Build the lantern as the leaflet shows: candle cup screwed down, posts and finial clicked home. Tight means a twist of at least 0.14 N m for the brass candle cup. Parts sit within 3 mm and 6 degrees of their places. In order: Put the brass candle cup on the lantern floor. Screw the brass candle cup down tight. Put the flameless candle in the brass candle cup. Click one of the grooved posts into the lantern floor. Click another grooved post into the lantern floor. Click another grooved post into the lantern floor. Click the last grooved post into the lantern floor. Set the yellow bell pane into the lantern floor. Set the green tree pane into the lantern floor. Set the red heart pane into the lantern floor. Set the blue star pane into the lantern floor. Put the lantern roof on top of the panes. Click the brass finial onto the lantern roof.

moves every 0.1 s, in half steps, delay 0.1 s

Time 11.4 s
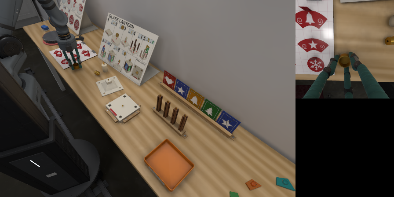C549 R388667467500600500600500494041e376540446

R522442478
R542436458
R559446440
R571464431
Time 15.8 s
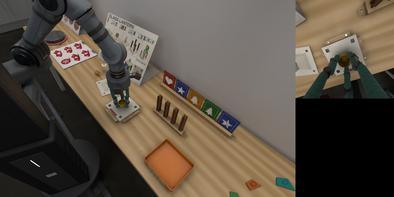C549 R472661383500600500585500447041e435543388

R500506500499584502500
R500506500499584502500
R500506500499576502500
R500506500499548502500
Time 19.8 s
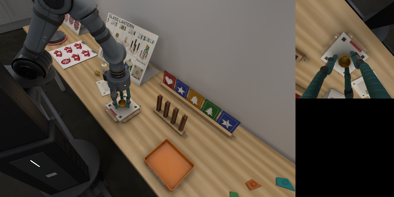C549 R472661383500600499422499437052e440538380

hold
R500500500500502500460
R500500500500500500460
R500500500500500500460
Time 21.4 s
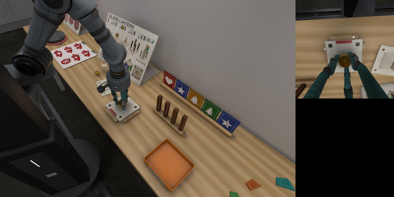C549 R472661384500600500403500525041e439539382

R500500500497604501500
R500500500497606501500
R500500500497606501500
R500500500497604501500
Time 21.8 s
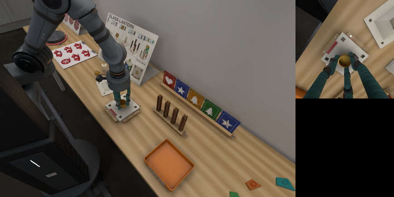C549 R472661384500600501452499588041e438540384

R500500500497604501500
R500500500497606501500
R500500500497606501500
R500500500499604502500
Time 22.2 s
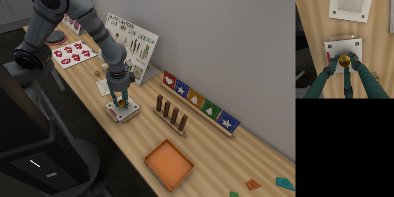C549 R472661383500600500530500595041e437541386

R498500499499604502500
R498500499499604502500
R498500499499606502500
R498500499499606502500
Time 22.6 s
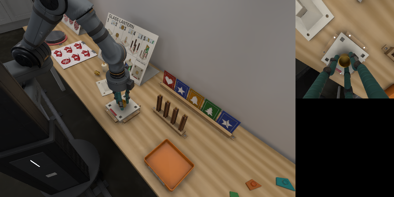C549 R472661383500600500589500545041e435542387

R498500499499604502500
R500500500499606502500
R500500500499606502500
R500500500499606502500
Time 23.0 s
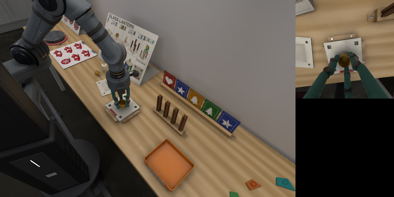C549 R472661383501600500594499466041e434543389

R500500500499604502500
R500500500499604502500
R500500500499604502500
R500500500499582502500
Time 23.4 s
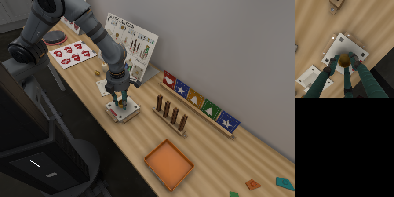C549 R472661383500600500540499409041e432545390

R500500500501538503500
hold
hold
R500500500499500502511
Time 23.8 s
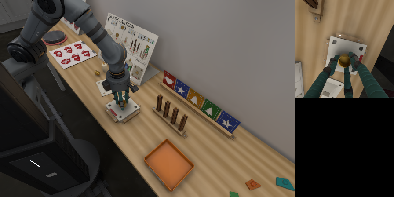C549 R472661383500600500515500401041e432546390

hold
hold
R500502500502500501500
R500502500502492501500
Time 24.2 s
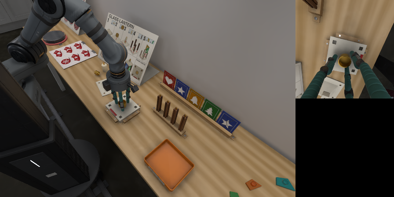C549 R472661383500600500514500401052e432546390

R498500499500456500500e506492496
R499498502500418500500
R500500500500400500500
R500500500502396501500
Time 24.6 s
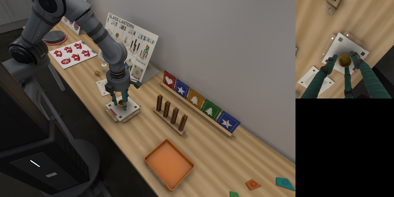C549 R472661383500600500554500416052e433545389

R500500500502396501500
R500500500502398501500
R500500500500398500500
R500500500501398498500
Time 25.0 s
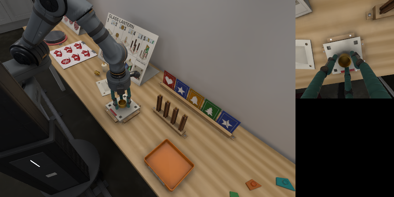C549 R472661383499600500598501480052e434544389

R501500498503398499500
R498500499502398501500
R500500500500396500500
R500500500500396500500
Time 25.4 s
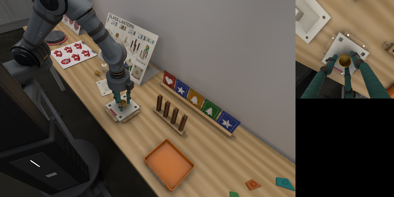C549 R472661383500600500583500555052e435542388

R500500500502398501500
R501500498502398501500e511492487
R500500500502398501500
R500500500500398500500
